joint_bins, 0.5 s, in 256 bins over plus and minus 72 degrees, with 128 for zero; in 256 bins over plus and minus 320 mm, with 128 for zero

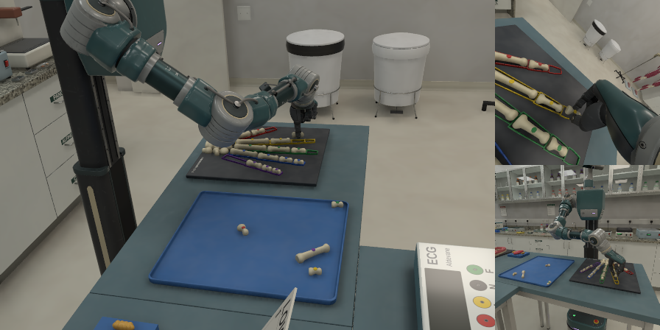R joints 51 0 -77 74 69 -58 -33, 427 254 49, -1 0 -100, -13 99 0, 0, tips 15 35 124, 16 55 126, 6 45 65, -10 41 58, -22 41 52. Torso joints 824. Base. Camera 651 -1130 687, -24 85 -47, 97 24 -6

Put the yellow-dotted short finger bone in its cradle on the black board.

127 126 128 124 130 128 122 0 128 128 128 128 128 128 128 128 128 128 128 128 128 128 128 128 128 128 128
